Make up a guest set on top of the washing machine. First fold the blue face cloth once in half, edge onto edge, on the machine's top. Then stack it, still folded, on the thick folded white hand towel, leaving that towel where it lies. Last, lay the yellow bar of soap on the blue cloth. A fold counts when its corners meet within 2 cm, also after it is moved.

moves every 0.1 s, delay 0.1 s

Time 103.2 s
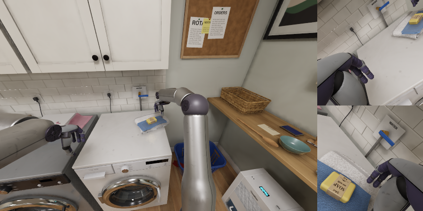C531 R503626426499600502450497587068t516509637i526594638m505594638r484594634 L406604328500600500517500401060t517487637i526411638m505410638r485410634

R550497517499500499500
R551496517499501499500
R550496517
R550496517
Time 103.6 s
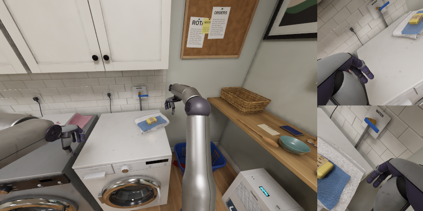C531 R526624434499600501451499587068t516509637i526594638m506594638r484594634 L406604328500600500517500401060t517487637i526411638m506410638r485410634

R546497515499500499500
R535498511
R522499507
R511499504500501500500
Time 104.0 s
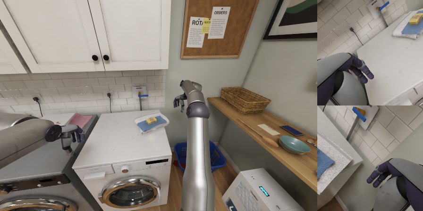C531 R543623440500600500451500587068t516509637i526594638m506594638r484594634 L406604328500600500517500401060t517487637i526411638m505410638r485410634

hold
hold
hold
R501505503502498501500
R503513506504496502500
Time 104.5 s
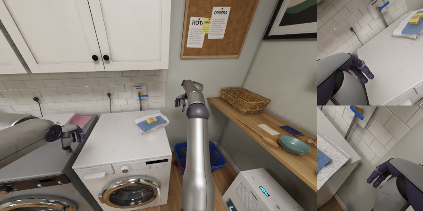C531 R545623440500600500452500588068t516509637i526594638m506594638r484594634 L406604328500600500517500401060t517487637i526411638m505410638r485410634

R506524511507494505500
R507532515510492507500
R509536516511491507500
R508535516510490507500
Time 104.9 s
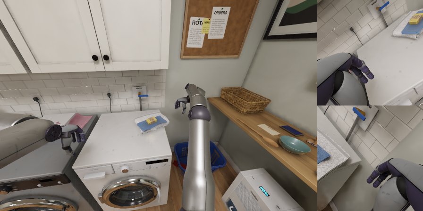C531 R547632445493599510445488582068t516509637i526594638m506594638r484594634 L406604328500600500517500401060t517487637i526411638m505410638r485410634

R507527512508493506500
R504518508506496504500
R502507504503498502500
hold
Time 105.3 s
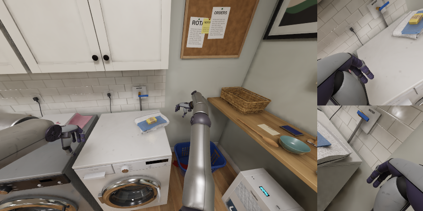C531 R549644451483596521438473574068t516509637i526594638m506594638r484594634 L406604328500600500517500401060t517487637i526411638m505410638r485410634

hold
hold
hold
hold
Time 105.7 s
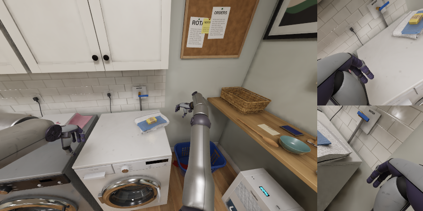C531 R549644451482596521438472573068t516509637i526594638m506594638r484594634 L406604328500600500517500401060t517487637i526411638m506410638r485410634

hold
hold
hold
hold
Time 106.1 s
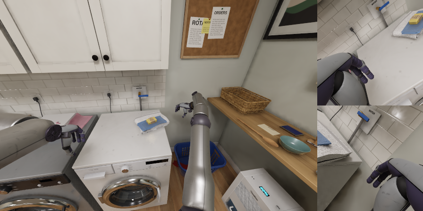C531 R549644451482596521438472573068t516509637i526594638m505594638r484594634 L406604328500600500517500401060t517487637i526411638m506410638r485410634

hold
hold
hold
hold
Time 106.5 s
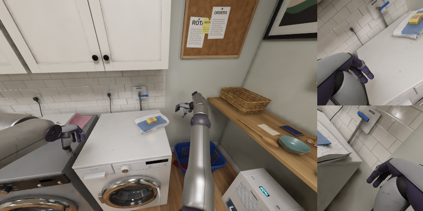C531 R549644451482596521438472573068t516509637i526594638m505594638r484594634 L406604328500600500517500401060t517487637i526411638m505410638r485410634

done
